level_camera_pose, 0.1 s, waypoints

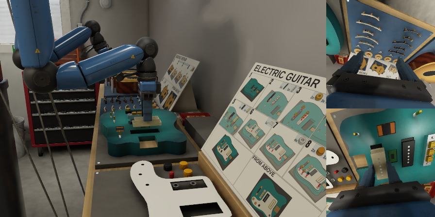R -52 281 870, 0 100 0, -19 0 98, 35. L -249 204 1314, 35 93 12, -33 0 94, 94. Base. Camera 1260, 0 28 96, 100 -1 0
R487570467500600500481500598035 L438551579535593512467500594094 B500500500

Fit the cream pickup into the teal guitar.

R485573466500600500481500598024
